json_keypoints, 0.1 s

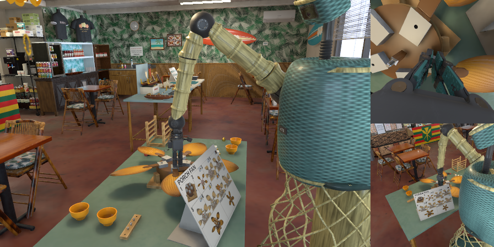R 607 -328 893, 0 -1 -100, 3 100 -1, 9. Base. Camera 752 984 1491, -14 -95 -27, -99 15 -2
{"arm": {"points": [606.3, -326.9, 1013.1, 606.2, -342.0, 893.2, 606.9, -313.1, 893.1]}, "base": [0.0, 0.0, 0.000]}

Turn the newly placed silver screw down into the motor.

{"arm": {"points": [606.5, -326.2, 1013.9, 604.3, -336.5, 893.9, 608.9, -317.1, 893.8]}, "base": [0.0, 0.0, -0.001]}
